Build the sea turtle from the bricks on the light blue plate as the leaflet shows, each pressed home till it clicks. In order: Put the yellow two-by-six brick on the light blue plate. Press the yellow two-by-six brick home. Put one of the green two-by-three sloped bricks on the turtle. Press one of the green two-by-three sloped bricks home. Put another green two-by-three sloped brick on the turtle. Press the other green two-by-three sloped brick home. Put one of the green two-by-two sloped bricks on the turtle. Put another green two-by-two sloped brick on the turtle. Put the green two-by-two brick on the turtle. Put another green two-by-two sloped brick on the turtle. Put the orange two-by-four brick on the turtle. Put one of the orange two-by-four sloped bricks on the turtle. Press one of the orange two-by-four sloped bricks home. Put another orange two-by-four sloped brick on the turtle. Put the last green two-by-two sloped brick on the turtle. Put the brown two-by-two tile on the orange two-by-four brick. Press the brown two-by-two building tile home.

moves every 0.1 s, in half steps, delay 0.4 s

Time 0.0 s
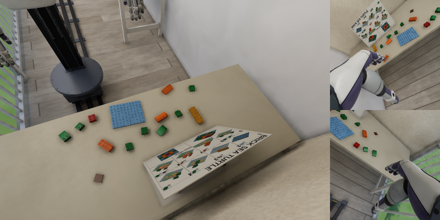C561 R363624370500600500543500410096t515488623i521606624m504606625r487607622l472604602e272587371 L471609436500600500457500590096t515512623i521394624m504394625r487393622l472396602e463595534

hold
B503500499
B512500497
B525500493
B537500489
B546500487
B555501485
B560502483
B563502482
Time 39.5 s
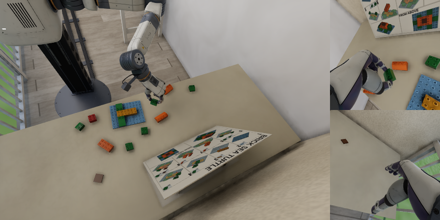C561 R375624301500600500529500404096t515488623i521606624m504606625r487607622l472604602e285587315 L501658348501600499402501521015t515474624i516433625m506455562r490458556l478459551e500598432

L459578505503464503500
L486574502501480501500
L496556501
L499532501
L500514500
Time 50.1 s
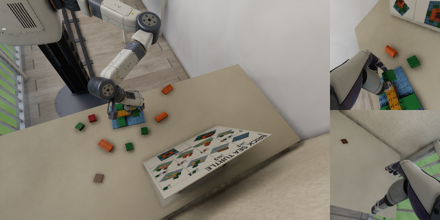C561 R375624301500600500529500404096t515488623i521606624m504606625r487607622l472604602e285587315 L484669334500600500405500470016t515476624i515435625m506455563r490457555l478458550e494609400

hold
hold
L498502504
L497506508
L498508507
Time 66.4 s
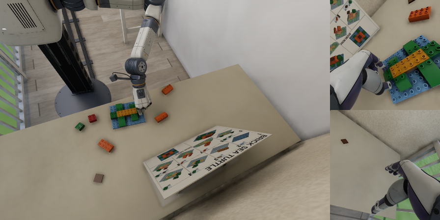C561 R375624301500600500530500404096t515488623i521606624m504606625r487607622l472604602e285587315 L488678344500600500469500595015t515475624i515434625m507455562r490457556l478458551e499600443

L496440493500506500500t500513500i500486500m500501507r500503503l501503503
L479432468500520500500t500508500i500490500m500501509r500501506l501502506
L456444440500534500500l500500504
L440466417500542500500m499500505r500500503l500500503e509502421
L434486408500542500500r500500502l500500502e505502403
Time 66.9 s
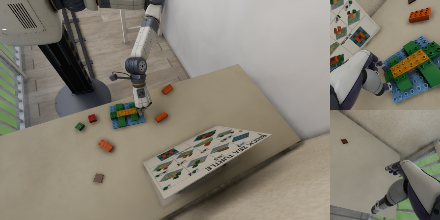C561 R375624301500600500529500404096t515488623i521606624m504606625r487607622l472604602e285587315 L488674344500600500470500595027t515482624i515426625m507456564r490459557l478458551e499599445

L433496404500542500500r500500502
L433502407500542500500r500500502l500500502
L432502408500542500500r500500502
L432506408499542501500r500500502
L434514408497542500500l501500501
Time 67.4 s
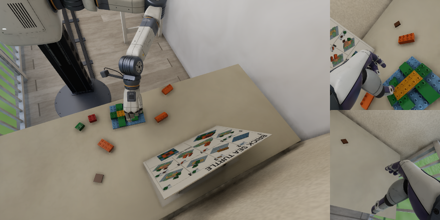C561 R375624301500600500529500404096t515488623i521606624m504606625r487607622l472604602e285587315 L476664327500600500499500600035t515488624i515419626m506457573r490460563l478460557e500600426

L440524417499540499500e467516402
L456532437499534499500m500500501l501501501e469518422
L473536462499524501500e478520452
L489526485499512501500
L497512497
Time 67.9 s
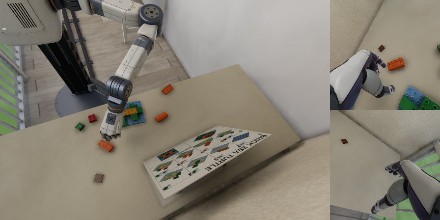C561 R375624301500600500529500404096t515488623i521606624m504606625r487607622l472604602e285587315 L459666304500600500535500594035t515488624i515419626m506457574r490460566l478460559e494604400

hold
hold
hold
L500518503t500495500i500505500
L497534506
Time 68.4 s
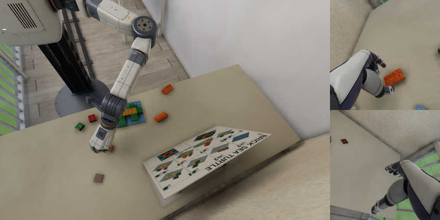C561 R375624301500600500530500404096t515488623i521606624m504606625r487607622l472604602e285587315 L454672297500600500548500588035t515488624i515419626m506457575r490460566l479461560e491607394

L497538506t500495500i500505500
L499526501t500496500i500505500
L500516500t500496500i500505500
L500508500i500505500
Lt500496500i500506500
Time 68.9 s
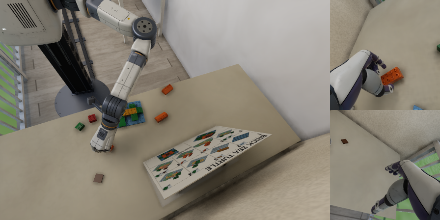C561 R375624301500600500529500404096t515488623i521606624m504606625r487607622l472604602e285587315 L454677298500600500548500588029t515484624i515423626m506457575r490460566l479461560e491609394

Lt500496500i500506500
Lt500496500i500506500
Lt500496500i500506500
Lt499500500i500502499
Lt500493499i500508498m500500499r500500499l500500499
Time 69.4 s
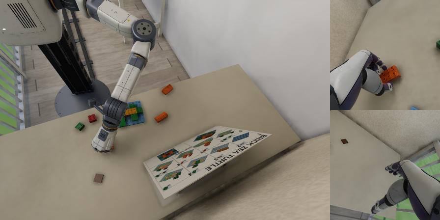C561 R375624301500600500529500404096t515488623i521606624m504606625r487607622l472604602e285587315 L454679298500600500548500588019t515478624i516431626m506457575r490460566l479461560e491610394

Lt501485496i502515495m500500497r500500497l500500497
Lt502480495i503518494l501500497
Lm500500497r500500497
Lt502480495i503519494m500500497r500500497l501499497
Li502519494m500500497
L501484504500506500500m500500497r500500497l500500498
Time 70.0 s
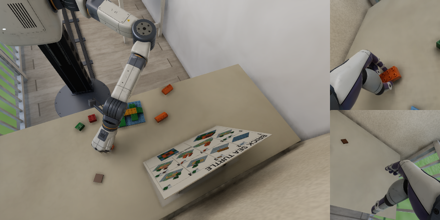C561 R375624301500600500529500404096t515488623i521606624m504606625r487607622l472604602e285587315 L454679298500600500548500588016t515476624i515435625m506457573r490460564l479461558e491610394

L505454512500516500500m500500497r500500497l500500498
L514432530500528500500
L526432560500538500500m500500497r500499497l500499498
L540450588500544500500
L545470602500546500500m500500497l500499498e527484576
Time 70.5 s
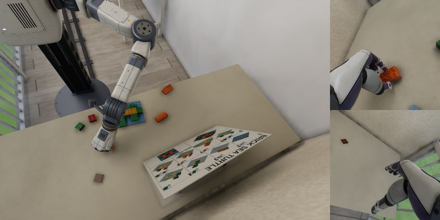C561 R375624301500600500529500404096t515488623i521606624m504606625r487607622l472604602e285587315 L454677299500600500550500586015t515476624i516435625m506457568r490460560l479460554e491609395

L548486608501546501500
L548496608501546501500m500499498r499499499l500499499
L545506602503544500500
L540520591503540500500
L531528569503532500500m500499500r500498500
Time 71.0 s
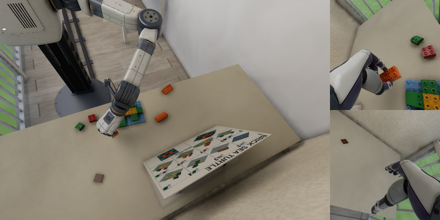C561 R375624301500600500530500404096t515488623i521606624m504606625r487607622l472604602e285587315 L462665317500600499576500565015t515476624i516435625m506456564r490459557l478459551e497605411

L520532542501524501500
L506526519501514501500
L503514506
L500506500501502499500
L500500500
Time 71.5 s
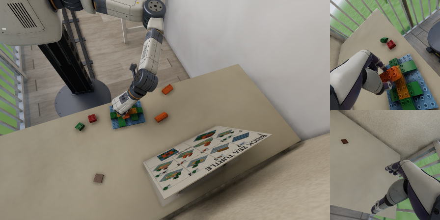C561 R375624301500600500530500404096t515488623i521606624m504606625r487607622l472604602e285587315 L472668338500600500593500537016t515476624i516435625m506455563r490458556l478458551e499605423

hold
L500500500
L500504500
L500506500500502500500
L500508500
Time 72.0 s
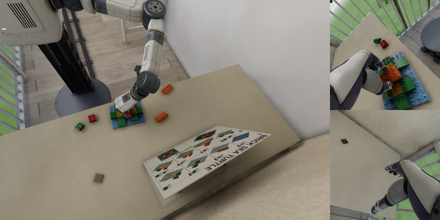C561 R375624301500600500529500404096t515488623i521606624m504606625r487607622l472604602e285587315 L472670339500600500594500533016t515476624i516435625m506455563r490457556l478458551e499606423

L499508499
L500508500
L500508500
L500510500
L500512500
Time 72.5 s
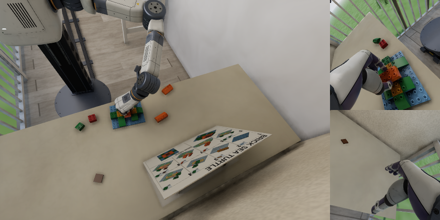C561 R375624301500600500530500404096t515488623i521606624m504606625r487607622l472604602e285587315 L472671339500600500595500532016t515476624i516435625m506455563r490457556l478458551e499606422

L500516500
L500518500
hold
hold
L500506500t502485496i501514496
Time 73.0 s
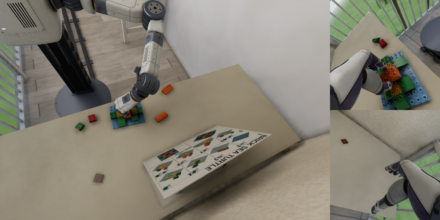C561 R375624301500600500530500404096t515488623i521606624m504606625r487607622l472604602e285587315 L472672339500600500595500532016t515476624i516435625m506455563r490457556l478458551e499607422

L500500500t501495499i501505499
L500498500t500501500i500499500
L503494500t500503500i500497500
L503468500500498500500t500505500i500495500
L511442500500494500500t500516500i500481500m500501505r500502503l500501504
L540432499500488500500t500525500i500471500m500502507r500501503l500501503e504476516
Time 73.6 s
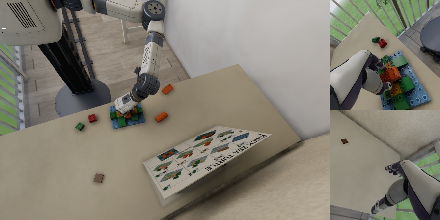C561 R375624301500600500529500404096t515488623i521606624m504606625r487607622l472604602e285587315 L472673339500600500595500532017t515477624i516435625m506455563r490457556l478458551e499607422

L574444497500484500500m500502507r500502506l501502506e504474513
L599470496500480500500m500500506r500501503l500501503
L611496496500480500500t500503500m500500504l500500503
L613514496500480500500m500500503r500500502l500500502
L612522497500480500500m500500502
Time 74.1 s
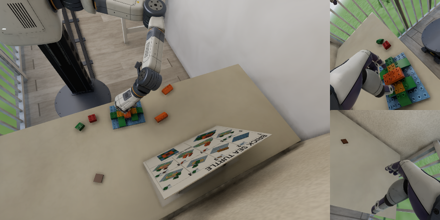C561 R375624301500600500529500404096t515488623i521606624m504606625r487607622l472604602e285587315 L477662339500600500593500537049t515497625i515410626m506456568r490458559l478459554e500602425

L605532496500482500500r500500502
L596540495501482499500r500500502l501500501
L570544496500486497500
L543544499500488497500r500500502
L518530499r500501501
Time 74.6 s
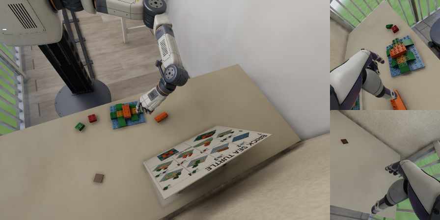C561 R375624301500600500529500404096t515488623i521606624m504606625r487607622l472604602e285587315 L504663338499600500585501552059t515504625i515403625m506457574r490459563l478461558e499604422

hold
hold
L500500500500500500500
hold
hold
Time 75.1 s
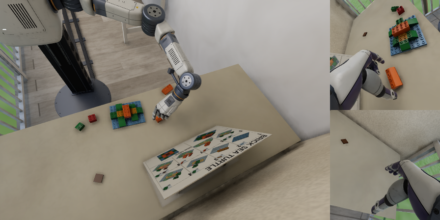C561 R375624301500600500530500404096t515488623i521606624m504606625r487607622l472604602e285587315 L517672338500600500580500560059t515504625i515403625m506457574r490460566l479461559e498608417

L497518500t500496500i499505500
L494534500500498500500
L494538500i500505500
L497526500t500497500i500504500
L500514500t500497500i500504500
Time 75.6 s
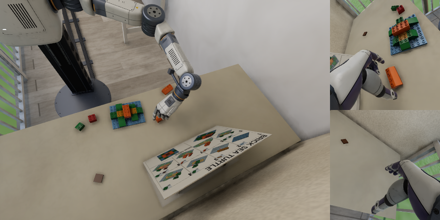C561 R375624301500600500530500404096t515488623i521606624m504606625r487607622l472604602e285587315 L517672338500600500580500560059t515504625i515403625m506457574r490460566l479461559e498608417

L500506500t500497500i500505500
Lt500497500i500505500
Lt500497500i500505500
Lt500497500i500505500
Lt500497500i500505500
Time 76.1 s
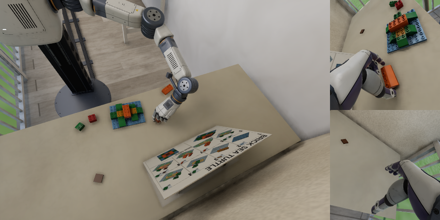C561 R375624301500600500530500404096t515488623i521606624m504606625r487607622l472604602e285587315 L516679338500600500579500561049t515498625i515411625m506457574r490460566l479461559e498610416

L500500500t500497500i500505500
Lt500498500i500503500
Lt500490500i501510499m500500498r500499498l500500499
Lt501483499i502517498m500500497r500500497l500500497
Lt501480499i502519498m500500497
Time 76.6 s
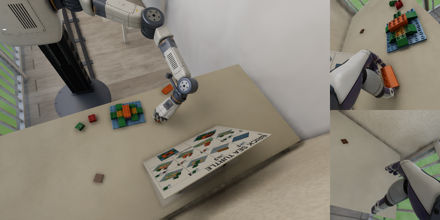C561 R375624301500600500529500404096t515488623i521606624m504606625r487607622l472604602e285587315 L516679338500600500579500561042t515494625i515418625m506457574r490460566l479461559e498610416

Lt501479498i502520497m500500497r500500497
Lm500500497r500500497l501499498
L497484500500494500500m500500497l501499498e504482510
L492456500500480500500m500500497r500500497l501499498
L475430499500464500500m500500497l500500498
L448422499500450500500
L422428498500442500500m500500497r500499498l500500498
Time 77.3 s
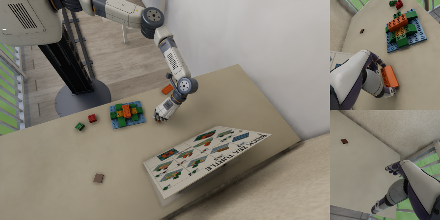C561 R375624301500600500529500404096t515488623i521606624m504606625r487607622l472604602e285587315 L516679338500600500579500561040t515493624i515420626m506456569r490460561l479460555e498609417

L404442499500440500500
L397456497499442501500
L394464497499444501500t502479498m500499498r500499499l500499499
L395470496499444501500
L397474497500444503500
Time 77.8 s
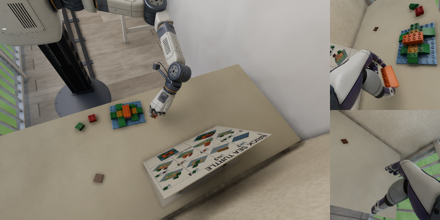C561 R375624301500600500530500404096t515488623i521606624m504606625r487607622l472604602e285587315 L505663337501600501552499586040t515493624i515420626m506456565r490459558l479460552e500600435

L398482496500444503500r499499499
L401506496500442500500
L411534495500444500500
L443560498499456501500
L476572498499470501500e500516462
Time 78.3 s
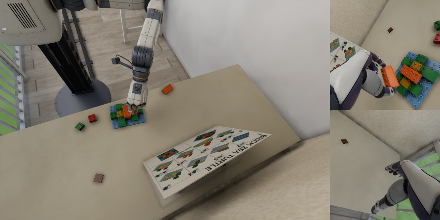C561 R375624301500600500529500404096t515488623i521606624m504606625r487607622l472604602e285587315 L479655337500600500507500600040t515493624i515420626m506455563r490458557l478459551e499599440

L496564501e498512477
L500542500
L500522500
L500508500
hold
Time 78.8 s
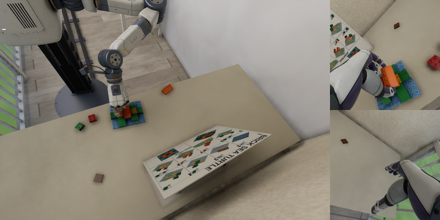C561 R375624301500600500529500404096t515488623i521606624m504606625r487607622l472604602e285587315 L464666336500600500470500596040t516493624i515420626m506455563r490458556l478458551e500603430

hold
hold
L506504500
L510506502
L510508502
L504508502
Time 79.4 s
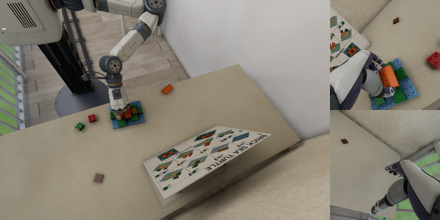C561 R375624301500600500530500404096t515488623i521606624m504606625r487607622l472604602e285587315 L464670336500600500470500595040t516493624i515420626m506455563r490458556l478458551e500604430

L500508500
L499508501
L500508500
L500510500
L500510500
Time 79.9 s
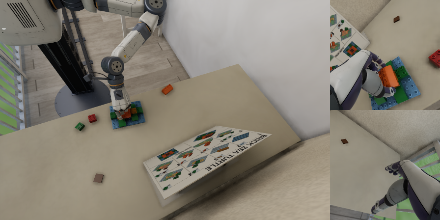C561 R375624301500600500529500404096t515488623i521606624m504606625r487607622l472604602e285587315 L466672336500600500470500595040t516493624i515420626m506455563r490458556l478458551e500604430

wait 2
Lt501469495i503529493r500499500
L500512500501500499500t502464494i504533491
L500516500t502463493i504535490
L501518501t502462493
L501522501
L501524501
L501526501
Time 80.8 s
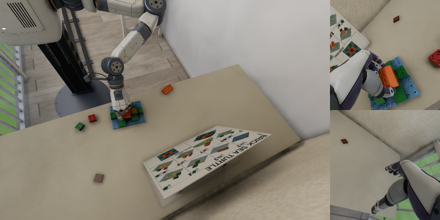C561 R375624301500600500530500404096t515488623i521606624m504606625r487607622l472604602e285587315 L466672336500600499470501595040t515493624i515421625m506455563r490457556l478458551e500604430

L503524503
L503524503
hold
hold
hold
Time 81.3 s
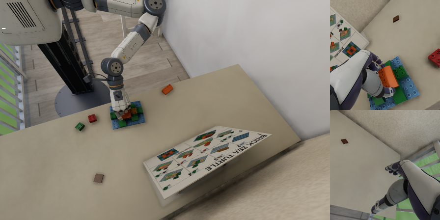C561 R375624302500600500530500404096t515488623i521606624m504606625r487607622l472604602e285587315 L465673336501600499470501595040t514493624i514421625m506455563r490457556l478458551e500605430

L503510503t502480498i503518497
L503500503t499500500i500501500
L501498501t500503500i500498500
L501494501t499504500i499497500
L501480501t500507500i500489500m500501503r500501502l500501501
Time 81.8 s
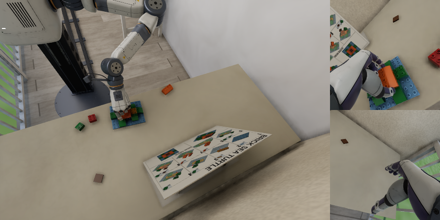C561 R375624302500600500529500404096t515488623i521606624m504606625r487607622l472604602e285587315 L465673336500600499470501595040t514493624i514421625m506455563r490457556l478458551e500605430

L500466497t501505500i501489500m500501506r500502504l500501504
L505466479t501499500i502493500r500501503l500501503
L509478459i501499500m500500506r500503504l501501505
L513494447m500500506r500501505l500500503
L513504447i500501500l500500503
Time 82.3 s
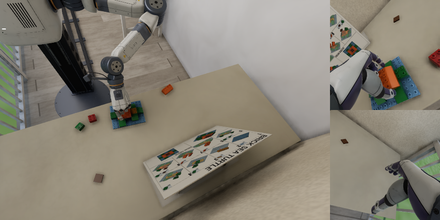C561 R375624301500600500529500404096t515488623i521606624m504606625r487607622l472604602e285587315 L466670336500600500470500595052t514501624i514410625m506456565r490458558l478459553e500603431

L509512465m500500503r500499503l500500502
L503520486r500500502
L500526500
L500528503
L500526500l501501501
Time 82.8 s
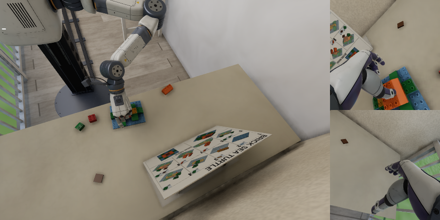C561 R375624301500600500529500404096t515488623i521606624m504606625r487607622l472604602e285587315 L468668326500600500470500595049t515497624i515409625m506457573r490460564l478460558e499605422

L501532501e500502497
L503534503t502497500
Lt503496501
L504532507t504496501
Lt504495501
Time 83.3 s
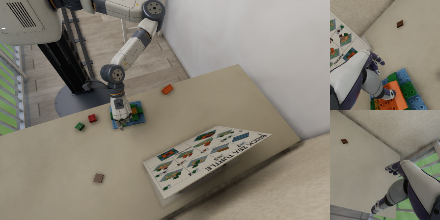C561 R375624302500600500529500404096t515488623i521606624m504606625r487607622l472604602e285587315 L468670325500600500470500595051t512499624i515409625m506457574r490460566l479461559e499606421

Lt505495501
L505510506t505503502i500493501
L505474506494504500500t506504502
L516442515494512500500t505506501i500495500
L534416534494526500500t501504499
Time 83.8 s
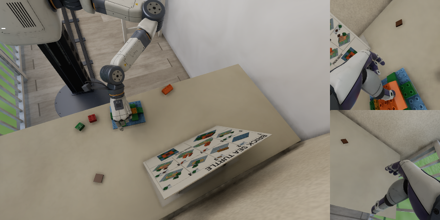C561 R375624302500600500529500404096t515488623i521606624m504606625r487607622l472604602e285587315 L468671325500600502470498595051t512499624i515409625m506457574r490460566l479461560e499605420

L553432557497536500500t498501499
L571462571497540500500
L582492577499540501500t498500500
L586508581500542500500
L584514583500542500500
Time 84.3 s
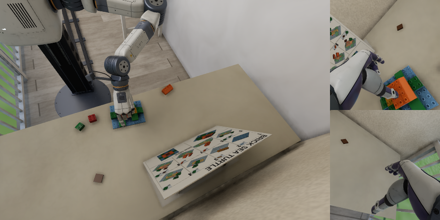C561 R375624301500600500530500404096t515488623i521606624m504606625r487607622l472604602e285587315 L474658332500600501485499599059t517504625i515402626m506457574r490460566l479461560e500600433

L583516584500542500500
L583516584500542500500
L584516583500542500500
L583518581500542500500e492500527
L582518580500542500500e497504514
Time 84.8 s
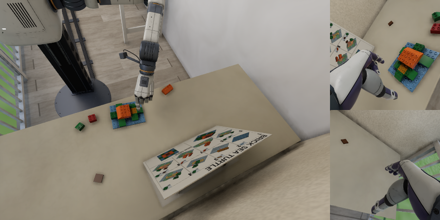C561 R375624301500600500530500404096t515488623i521606624m504606625r487607622l472604602e285587315 L494659352500600500520500598059t515504625i515402626m506457574r490460566l479461560e496596455

L580522581500542500500e501506501
L579530577500542500500e506504486
L564540563500536500500e510506475
L544544541500528500500e511508471
L522536521501518499500e508508476
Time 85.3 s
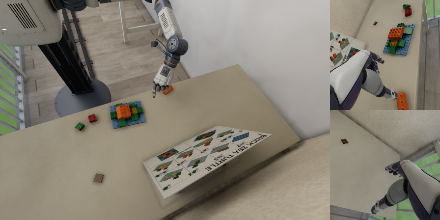C561 R375624301500600500530500404096t515488623i521606624m504606625r487607622l472604602e285587315 L515663372500600500552500585059t515504625i515402626m506457574r490460566l479461560e494595461

L508520509
hold
hold
hold
L497518497t499496500i500504500
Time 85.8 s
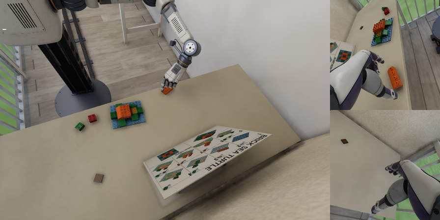C561 R375624301500600500529500404096t515488623i521606624m504606625r487607622l472604602e285587315 L525672382500600500569500573059t515504625i515402626m506457574r490460566l479461560e496597456

L495536494
L496538496i500504500
L499528499t500497500i500504500
L500516500i500504500
Lt500497500i500504500
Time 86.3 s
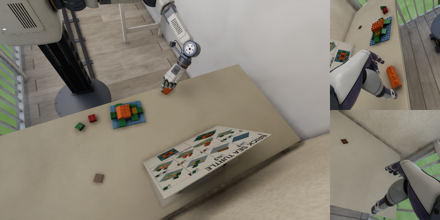C561 R375624301500600500529500404096t515488623i521606624m504606625r487607622l472604602e285587315 L524675381500600500569500572054t515501625i515406626m506457574r490460566l479461560e496597455

L500502500t500497500i500504500
Li500504500
Lt500498500i500504500
Lt500497500i500504500
Li500504500
Li500504500
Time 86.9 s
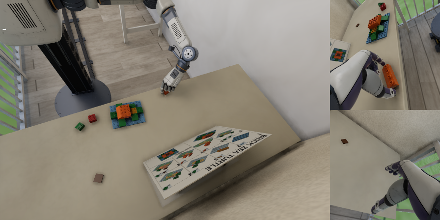C561 R375624301500600500530500404096t515488623i521606624m504606625r487607622l472604602e285587315 L524679381500600500569500573047t515496625i515412626m506457574r490460566l479461560e497598453

Lt500497500i500505500
Lt500498500i500503500
Lt501490500i501510499m500500498r500499498l500500498
Lt501482499i502517498m500500497r500500497
Lt501481499i502518498m500500497l501500497
L497484497500494500500t501479498i502520497m500500497r500500497
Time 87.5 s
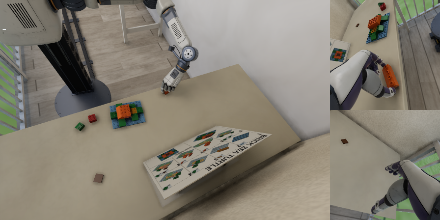C561 R375624301500600500530500404096t515488623i521606624m504606625r487607622l472604602e285587315 L524679381500600500569500573041t515493625i515418626m506457574r490460566l479461559e497598453

L492456491500482500500m500500497r500500497l501499497
L473436476500466500500m500500497
L451438456500454500500m500500497r500500497l500500498
L430456436500448500500m500500497l500500498
L421478426500446500500e495498518
L418494423500446500500m500500497r500499498l500499498
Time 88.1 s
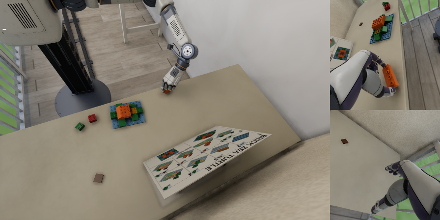C561 R375624301500600500530500404096t515488623i521606624m504606625r487607622l472604602e285587315 L522672379500600500560500580039t515492625i515419625m506457569r490460561l479460555e495596458

L421500426499448501500
L422504430499450501500
L425504433499452501500m500499499r500499499l500499499
L428506433499454501500
L432506435499454501500
